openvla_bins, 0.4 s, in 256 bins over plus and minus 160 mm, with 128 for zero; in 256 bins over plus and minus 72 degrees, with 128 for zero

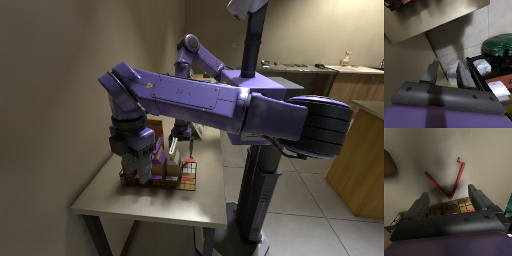R -56 119 929, -2 92 39, 99 8 -13, 94. L -133 107 439, -2 88 47, 81 29 -50, 44. Base. Camera 1440, 2 -88 -47

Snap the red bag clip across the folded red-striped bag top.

127 154 140 128 127 128 255 128 128 128 128 128 128 120 128 128 128
